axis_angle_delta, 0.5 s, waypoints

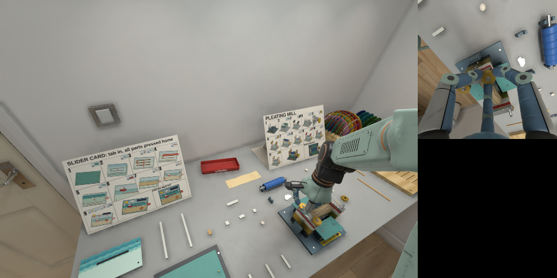R 338 -175 125, 0 0 -100, 77 -63 0, 22, tips 0 -18 145, 20 8 146, -14 10 145. Base. Camera 61 201 669, 80 -8 -60, -10 -100 0

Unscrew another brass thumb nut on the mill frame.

position: 0.2 0.0 0.1; rotation: 0.00 0.00 1.00 60.2; gripper: 0.6; thumb: 0.0 0.6 -0.3; index: -1.1 -0.5 -0.5; middle: 0.8 -0.1 -0.3
base: 0.0 0.0 0.0
